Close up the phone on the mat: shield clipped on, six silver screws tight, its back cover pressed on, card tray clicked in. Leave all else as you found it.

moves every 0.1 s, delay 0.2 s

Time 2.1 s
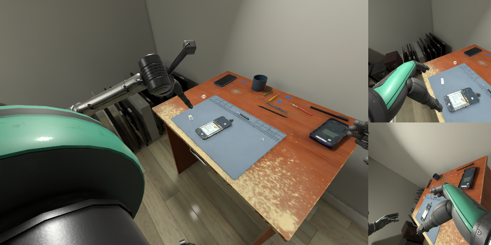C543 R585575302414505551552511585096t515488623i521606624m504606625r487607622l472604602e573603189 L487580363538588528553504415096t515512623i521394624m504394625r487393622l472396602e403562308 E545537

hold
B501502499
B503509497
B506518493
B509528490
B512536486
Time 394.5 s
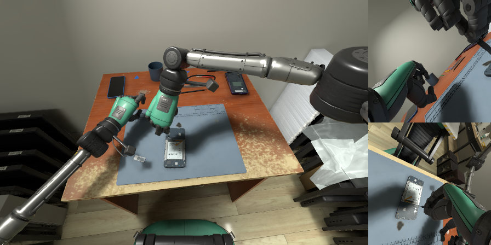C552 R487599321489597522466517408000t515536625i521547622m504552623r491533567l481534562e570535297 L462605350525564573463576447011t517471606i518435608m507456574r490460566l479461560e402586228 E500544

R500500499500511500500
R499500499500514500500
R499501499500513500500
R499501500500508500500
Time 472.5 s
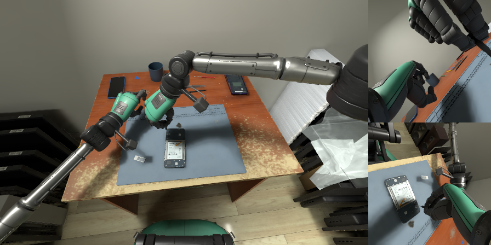C552 R486599326512596524411521459000t516537625i521549623m504552623r491533567l481534562e576532296 L463605355525564573463576447011t517471606i518435608m507456574r490460566l479461560e402586233 E500544

R500500500500514500500
R500500500500511500500
R499500500500506500500
hold
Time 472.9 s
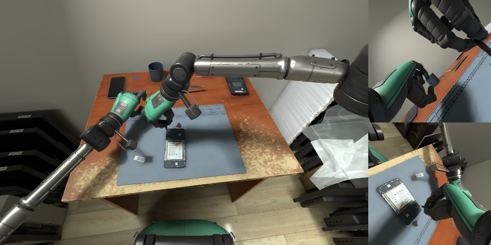C552 R486599325515596522406521475000t516537625i521549623m504552623r491533567l481534562e577531296 L463605355525564573463576447011t517471606i518435608m507456574r490460566l479461560e403586233 E500544

hold
R500500500500500500500
hold
R500500500500502500500e500496500
R500500500500506500500e501494500
R500500500500511500500
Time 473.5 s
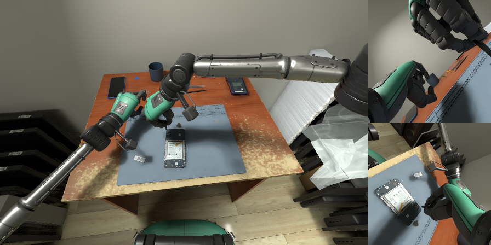C552 R486599326516596522405521477000t516537625i521549623m504552623r491533567l481534562e577530296 L463605355525564573463576447011t517471606i518435608m507456574r490460566l479461560e403586233 E500544

R500501500500515500500
R500500500500517500500
R499500500500518500500
R499500500500518500500
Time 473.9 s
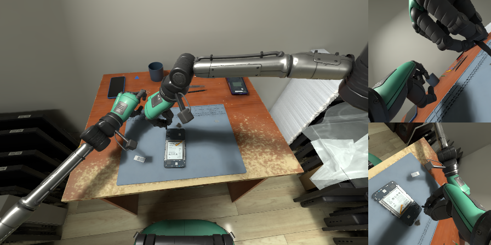C552 R486599326519596519402521493000t516537625i521549623m504552623r491533567l481534562e577528296 L463605355525564573463576447011t517471606i518435608m507456574r490460566l479461560e402586233 E500544

R499500501500518500500
R499500501500516500500e496494501
R499500501500514500500
R500500500500509500500
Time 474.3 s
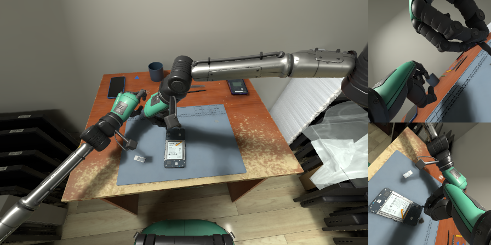C552 R486599326523596514404521517000t516537625i521549623m504552623r491533567l481534562e576526296 L463605355525564573463576447011t517471606i518435608m507456574r490460566l479461560e402586233 E500544

hold
R500500500500501500500
hold
hold
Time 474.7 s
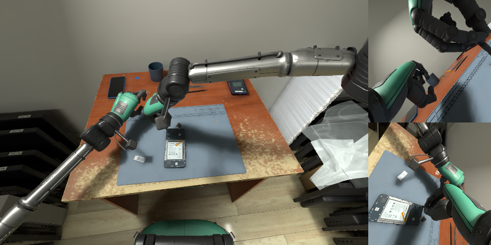C552 R486599326525596511406521527000t516537625i521549623m504552623r491533567l481534562e576525296 L463605355525564573463576447011t517471606i518435608m507456574r490460566l479461560e403586233 E500544

R500499500500501500500
R500498501501501499500
R500497500501497499500
R500497500500491500500
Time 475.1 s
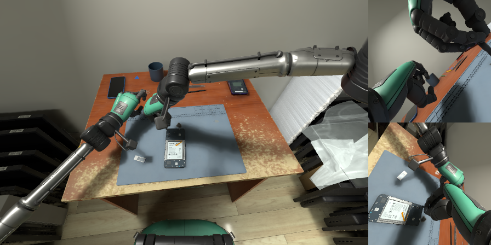C552 R486599326525596511406521528000t516537625i521549623m504552623r491533567l481534562e575525296 L463605355525564573463576447011t517471606i518435608m507456574r490460566l479461560e402586233 E500544

R500498499500481500500
R501499498500471500500
R503500498500460500500
R503500498500453500500e500514500
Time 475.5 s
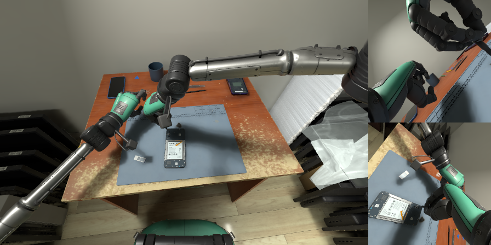C552 R485598326523596516403522511000t516537625i521549623m504552623r491533567l481534562e576526296 L463605355525564573463576447011t517471606i518435608m507456574r490460566l479461560e403586233 E500544

R504500499500447500500
R503500499500444500500
R504500500500442501500e480513504
R503500501500442501500e474507505
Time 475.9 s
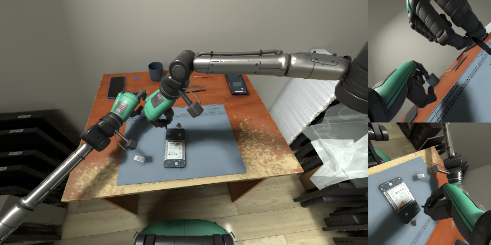C552 R486598325509596526417522449000t516537625i521549623m504552623r491533567l481534562e575533296 L463605354525564573463576447011t517471606i518435608m507456574r490460566l479461560e402586233 E500544

R503500502500449500500
R502501501501459500500
R501500501501477500500
R501500500500493499500
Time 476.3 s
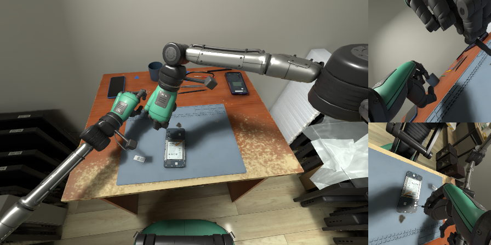C552 R487598326488596525473521406000t516537625i521549623m504552623r491533567l481534562e565535298 L462605354525564573463576447011t517471606i518435608m507456574r490460566l479461560e402585233 E500544

R501501500500504499500
R500501500500507499500
R500501500501508500500 L500500500
R500501500500507500500
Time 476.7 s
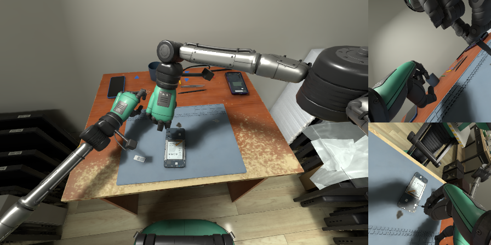C553 R487598326486596524482521404000t516537625i521549623m504552623r491533567l481534562e565535298 L463604354525564573463576447011t517471606i518435608m507456574r490460566l479461560e402585233 E500544

hold
R499500499500502500500
hold
R500499500
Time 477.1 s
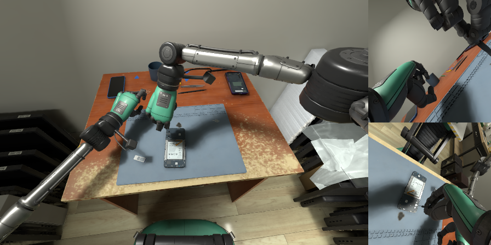C553 R487599326488596525475521406000t516537625i521549623m504552623r491533567l481534562e566536297 L463605354525564573463576447011t517471606i518435608m507456574r490460566l479461560e402585233 E500544

hold
hold
R500500500
R500501500
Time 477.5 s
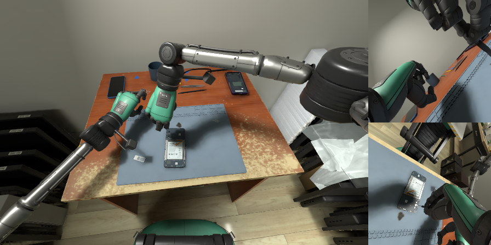C553 R487599326488596525474521406000t516537625i521549623m504552623r491533567l481534562e566536297 L463605354525564573463576447011t517471606i518435608m507456574r490460566l479461560e402585233 E500544

hold
hold
R500500499
hold
hold
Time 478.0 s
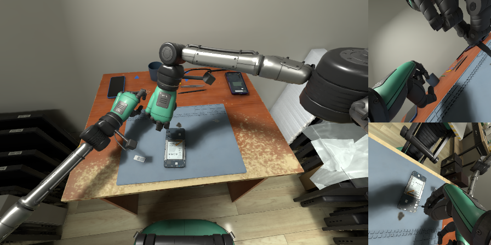C553 R487599326488596525474521406000t516537625i521549623m504552623r491533567l481534562e566536297 L463605354525564573463576447011t517471606i518435608m507456574r490460566l479461560e402585233 E500544

R500499500
hold
R500499500500501500500
R500499500500502500500
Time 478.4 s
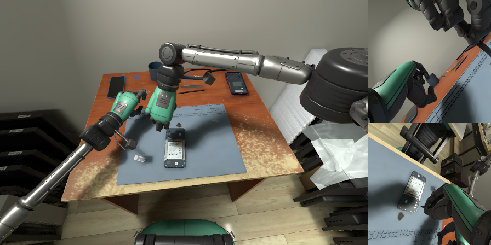C553 R487599326488596525474521406000t516537625i521549623m504552623r491533567l481534562e566536297 L463605354525564573463576447011t517471606i518435608m507456574r490460566l479461560e402585233 E500544

R500499500500503500500
hold
R500500499
R500501499
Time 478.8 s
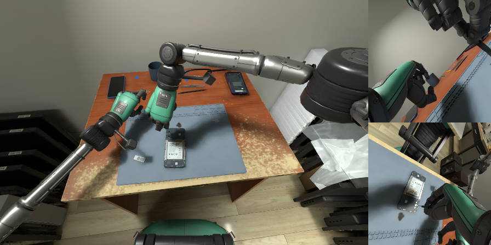C553 R487599326489596525471521407000t516537625i521549623m504552623r491533567l481534562e566536297 L463605354525564573463576447011t517471606i518435608m507456574r490460566l479461560e402585233 E500544

hold
hold
hold
hold
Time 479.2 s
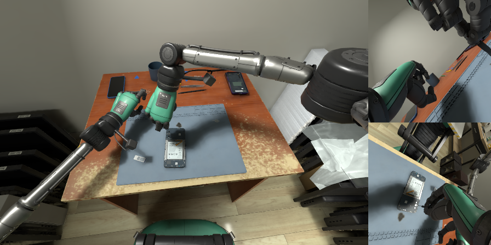C553 R487599326489596526471521407000t516537625i521549623m504552623r491533567l481534562e566536297 L463605354525564573463576447011t517471606i518435608m507456574r490460566l479461560e402585233 E500544

R500501500
Re500497500
R500501500500501500500
R500500500500504500500
R500500500500508500500
R500500500500512500500
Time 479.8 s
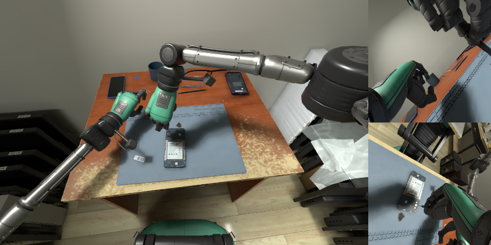C552 R487599326489596526470521407000t516537625i521549623m504552623r491533567l481534562e567535297 L463605354525564573463576447011t517471606i518435608m507456574r490460566l479461560e402585233 E500544

R499500500500515500500
R499500500500516500500
R499500500500517500500
R499500500500517500500e509496498
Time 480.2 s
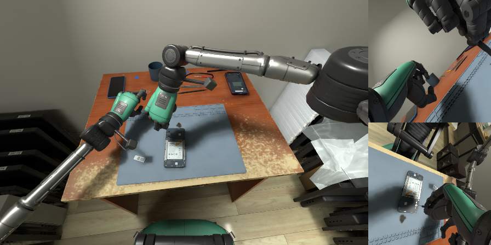C552 R487599326494596527455521414000t516537625i521549623m504552623r491533567l481534562e569535297 L463605354525564573463576447011t517471606i518435608m507456574r490460566l479461560e402585233 E500544

R499500499500517500500
R499500500500516500500
R499501499500516500500
R499500500500517500500
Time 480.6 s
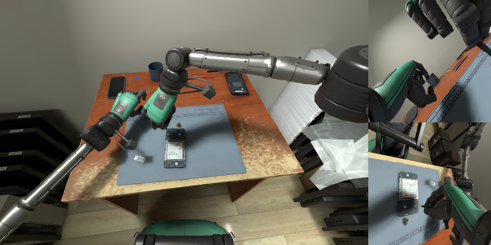C552 R486599326501596528436522427000t516537625i521549623m504552623r491533567l481534562e573534296 L463605355525564573463576447011t517471606i518435608m507456574r490460566l479461560e402585233 E500544

R499500500500517500500e507494499
R499500500500517500500
R499500500500516501500
R499500500500516501500
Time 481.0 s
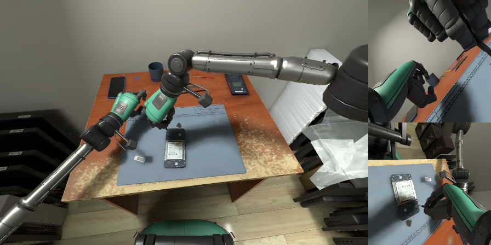C552 R486599326507596527420522444000t516537625i521549623m504552623r491533567l481534562e575532296 L463605355525564573463576447011t517471606i518435608m507456574r490460566l479461560e402586233 E500544

R499500500500516500500
R499500500500514500500
R500500501500511500500e501493500
R500500500500506500500
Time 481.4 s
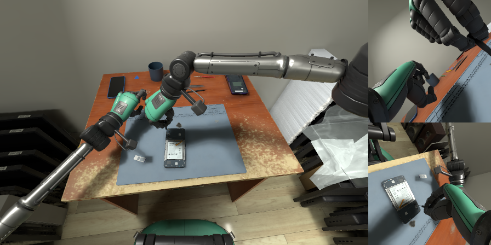C552 R486599325513596525410521463000t516537625i521549623m504552623r491533567l481534562e576530296 L463605354525564573463576447011t517471606i518435608m507456574r490460566l479461560e402585233 E500544

hold
Rt499500500
R500500500500500500500
Rt498500499i500501500
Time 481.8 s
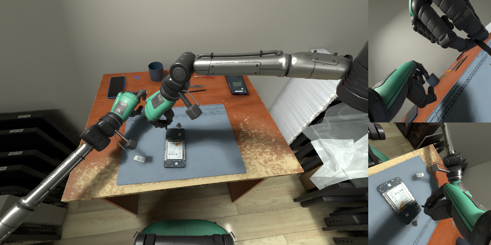C552 R486599325514596524407521470000t516537625i521549623m504552623r491533567l481534562e577529296 L463605355525564573463576447011t517471606i518435608m507456574r490460566l479461560e402585233 E500544

R500499500500501500500
R499498500t497503499
R499497500501499500500t497504499
R500497499501495500500
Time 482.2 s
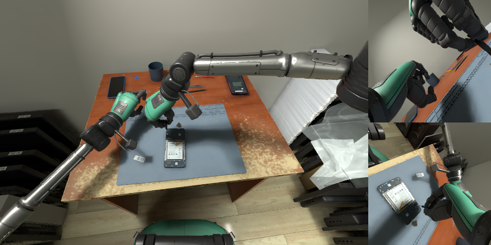C552 R486599325515596524407521471001t515535624i521549623m504551623r491533567l481534562e577529296 L463605355525564573463576447011t517471606i518435608m507456574r490460566l479461560e402585233 E500544

R501498499500488500500
R502499499500480500500
R502499500500469500500
R503500500500460500500e486509503
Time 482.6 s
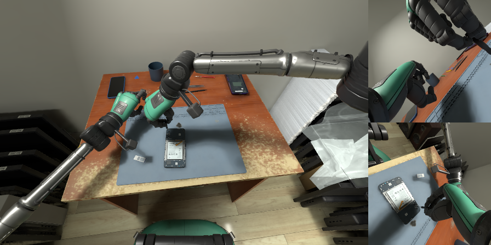C552 R486598325512596526411522461000t514535624i521550623m504552623r491533567l481534562e576530296 L463605354525564573463576447011t517471606i518435608m507456574r490460566l479461560e402585233 E500544

R503500500500454500500
R503500500500452500500
R503500501500455500500
R502500502500462500500e478501503
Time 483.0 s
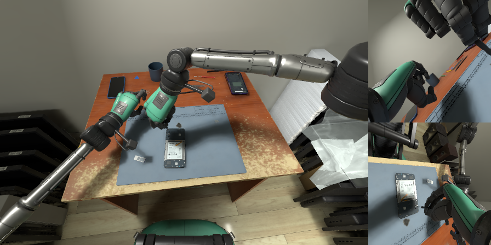C552 R487598325494596528452522415000t514535624i521550623m504552623r491533567l481534562e570534297 L462605355525564573463576447011t517471606i518435608m507456574r490460566l479461560e402585233 E500544

R501500501501475500500
R500500500501491500500
R500501500500502499500
R500501500500507499500
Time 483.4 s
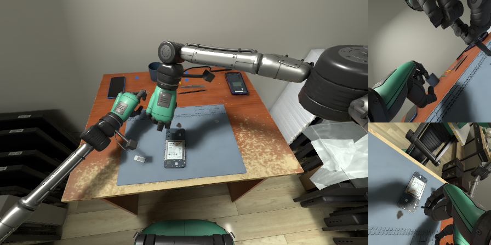C552 R487598326484596524486522403000t514535624i521550623m504552623r491533567l481534562e564535298 L463605355525564573463576447011t517471606i518435608m507456574r490460566l479461560e402586233 E500544

R500501500500508500500
R500500500500508500500
R500500500500505500500
R500500499
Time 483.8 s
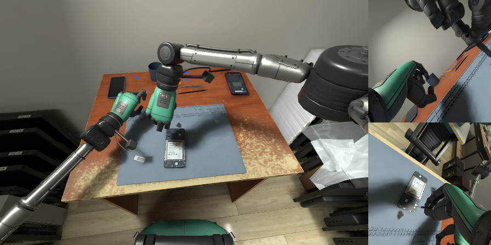C552 R487599326487596525477522405000t514535624i521550623m504552623r491533567l481534562e565535297 L463605355525564573463576447011t517471606i518435608m507456574r490460566l479461560e402586233 E500544

hold
hold
hold
R499499498500502500500
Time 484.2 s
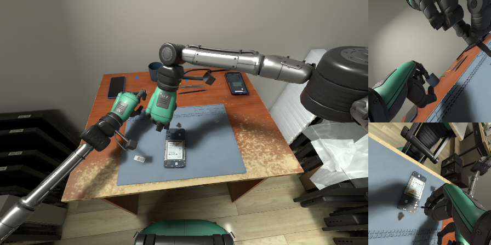C552 R487599326488596525475522406000t514535624i521550623m504552623r491533567l481534562e566535297 L463605355525564573463576447011t517471606i518435608m507456574r490460566l479461560e402586233 E500544

R498499496500503500500
R498500496500503500500
hold
R500501500500501500500
hold
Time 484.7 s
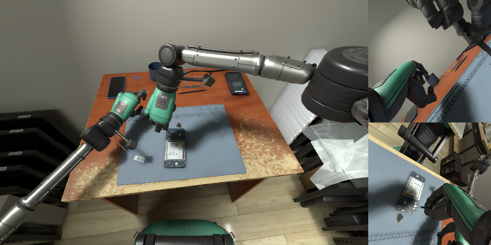C552 R486599325489596526472522407000t514535624i521550623m504552623r491533567l481534562e566535297 L463605355525564573463576447011t517471606i518435608m507456574r490460566l479461560e402586233 E500544

R501500500
hold
hold
hold
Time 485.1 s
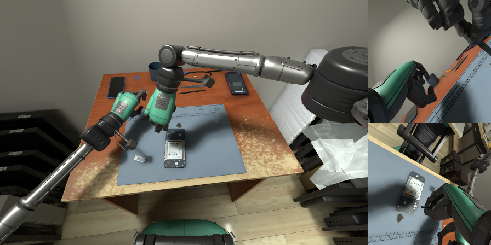C552 R486599325489596526471522407000t514535624i521550623m504552623r491533567l481534562e567535297 L463605355525564573463576447011t517471606i518435608m507456574r490460566l479461560e402586233 E500544

hold
R500499500
R500498500500501500500
R499499499500503500500
hold
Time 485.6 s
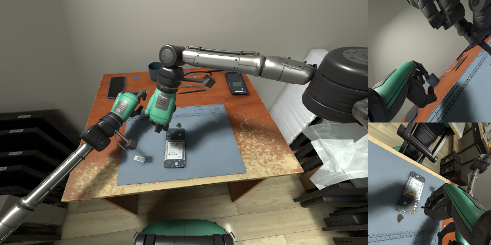C552 R486599325489596526471522407000t514535624i521550623m504552623r491533567l481534562e567535297 L463605355525564573463576447011t517471606i518435608m507456574r490460566l479461560e402586233 E500544

R500501499500502500500
hold
hold
R500500500
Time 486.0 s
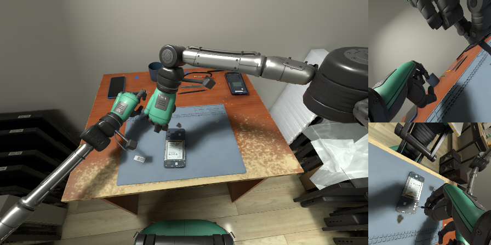C552 R486599324490596526468522408000t514535624i521550623m504552623r491533567l481534562e567535297 L463605355525564573463576447011t517471606i518435608m507456574r490460566l479461560e402586233 E500544

hold
hold
hold
R500499500
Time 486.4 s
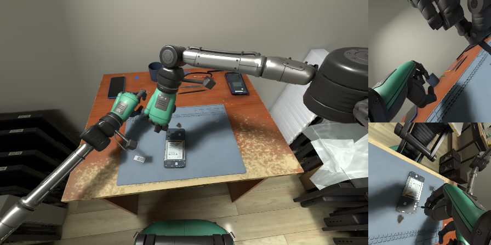C552 R486599325490596526468522408000t514535624i521550623m504552623r491533567l481534562e567535297 L463605355525564573463576447011t517471606i518435608m507456574r490460566l479461560e402586233 E500544

hold
R500499500500502500500
R500499500500503500500
hold
R500500500500502500500
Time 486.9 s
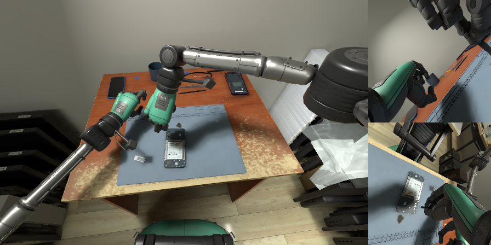C552 R486599325490596526466522409000t514535624i521550623m504552623r491533567l481534562e568535297 L463605355525564573463576447011t517471606i518435608m507456574r490460566l479461560e402586233 E500544

hold
R500501499
hold
hold
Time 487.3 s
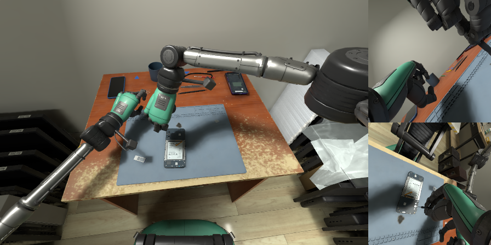C552 R486599325491596527464522409000t514535624i521550623m504552623r491533567l481534562e568535297 L463605355525564573463576447011t517471606i518435608m507456574r490460566l479461560e402586233 E500544

hold
R500499500
hold
R499498500500501500500
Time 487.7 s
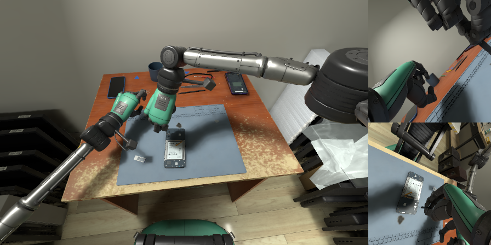C552 R486599324491596527464522409000t514535624i521550623m504552623r491533567l481534562e568536297 L463605355525564573463576447011t517471606i518435608m507456574r490460566l479461560e402586233 E500544

R499499500500502500500
R499499500500503500500
R500501500
hold
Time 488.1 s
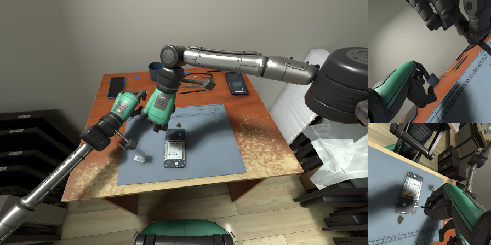C552 R486599325492596527462522410000t514535624i521550623m504552623r491533567l481534562e568535297 L463605355525564573463576447011t517471606i518435608m507456574r490460566l479461560e402586233 E500544

hold
hold
R500500500
R500501500
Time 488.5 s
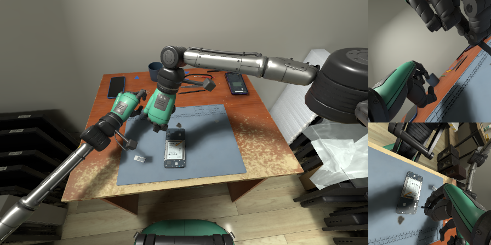C552 R486599325492596527462522410000t514535624i521550623m504552623r491533567l481534562e568536297 L463605355525564573463576447011t517471606i518435608m507456574r490460566l479461560e402586233 E500544

hold
R500501500500501500500
R500500500500504500500e503496500
R500500499500508500500
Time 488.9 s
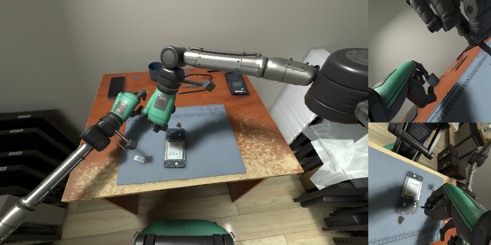C552 R486599325492596527461522410000t514535624i521550623m504552623r491533567l481534562e568536297 L463605355525564573463576447011t517471606i518435608m507456574r490460566l479461560e402586233 E500544

R500500500500512500500
R499500500500515500500
R499500500500517500500
R498500499500517500500
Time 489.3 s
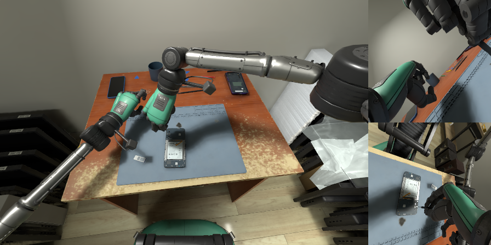C552 R486599325497596528446522419000t514535624i521550623m504552623r491533567l481534562e570534297 L463605354525564573463576447011t517471606i518435608m507456574r490460566l479461560e402585233 E500544

R498500500500517500500
R498500500500516500500e506495499
R498500500500516500500
R499500501500516500500
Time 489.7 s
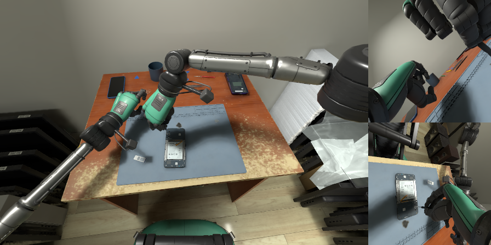C552 R485599324503596528429522434000t514535624i521550623m504552623r491533567l481534562e573533296 L463605355525564573463576447011t517471606i518435608m507456574r490460566l479461560e402585233 E500544

R499500501500517500500
R499500501500517500500
R498500500500517501500e502493500
R498500501500516501500
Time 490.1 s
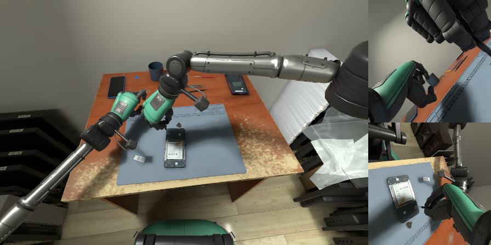C552 R485599325509596527416522450000t514535624i521550623m504552623r491533567l481534562e575532296 L463605355525564573463576447011t517471606i518435608m507456574r490460566l479461560e402585233 E500544

R499500501500516500500
R499500501500516500500
R499500501500514500500
R499500501500511500500
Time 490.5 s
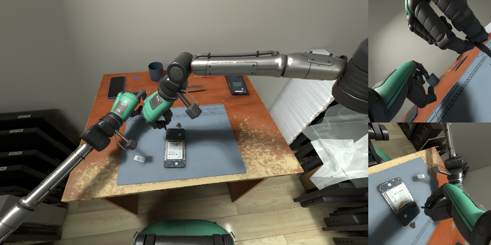C552 R485599325515596524406522473000t514535624i521550623m504552623r491533567l481534562e575529296 L463605355525564573463576447011t517471606i518435608m507456574r490460566l479461560e402586233 E500544

R500500500500507500500
hold
hold
hold
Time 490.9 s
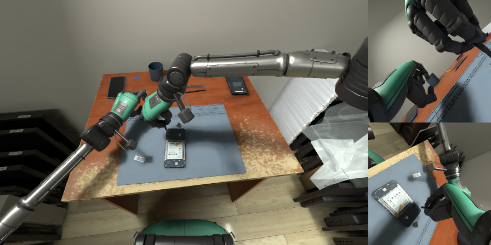C552 R485599325517596522404522481000t514535624i521550623m504552623r491533567l481534562e576528296 L463605355525564573463576447011t517471606i518435608m507456574r490460566l479461560e402585233 E500544

R500500501500504500500
R499500501500509500500
R499500501500514500500e497492501
R499500501500517500500
R499500501500519500500
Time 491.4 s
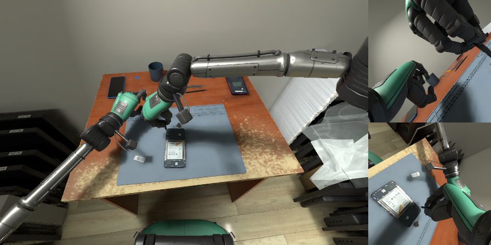C552 R484599325519596521403522488000t514535624i521550623m504552623r491533567l481534562e575527296 L463605355525564573463576447011t517471606i518435608m507456574r490460566l479461560e402586233 E500544

R499500501500520500500
R499500502500520500500
R499500502500520500500
R499500502500519500500
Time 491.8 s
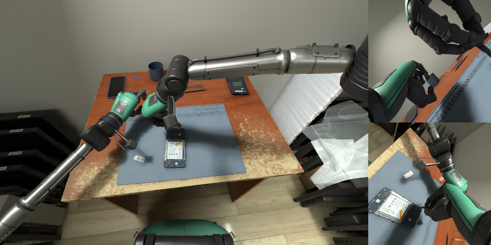C552 R484599326524596515403522514000t514535624i521550623m504552623r491533567l481534562e574524296 L463605354525564573463576447011t517471606i518435608m507456574r490460566l479461560e402585233 E500544

R500500502500519500500e493494501
R500500502500519500500
R500500501500520500500
R500501501500520500500
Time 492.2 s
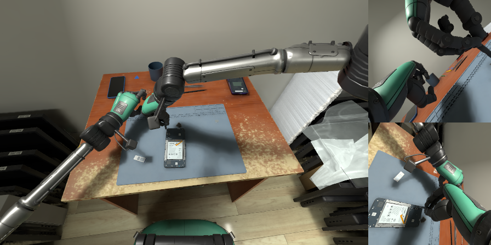C552 R484599326527596508411522539000t514535624i521550623m504552623r491533567l481534562e572522297 L463605355525564573463576447011t517471606i518435608m507456574r490460566l479461560e402585233 E500544

R500500502500520500500
R500500502500519500500
R500500502500519500500
R501500501500516499500e491497501
